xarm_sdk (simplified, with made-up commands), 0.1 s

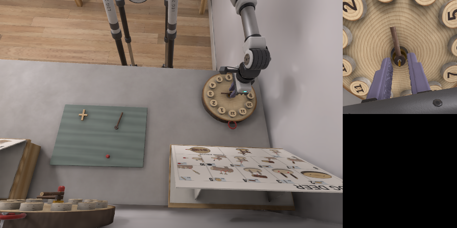R 579 397 844, -1 -1 -100, -100 4 1, 23. Base. Camera 970 70 1558, -38 7 -92, 5 100 5
arm.set_servo_cartesian([579.1, 396.8, 844.2, 179.7, -0.5, -92.2])
arm.set_gripper_position(176)
base.move(0.0, 0.0, 0.0)

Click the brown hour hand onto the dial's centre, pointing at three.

arm.set_servo_cartesian([579.1, 396.7, 848.2, 179.7, -0.6, -92.2])
base.move(-0.1, 0.0, 0.0)
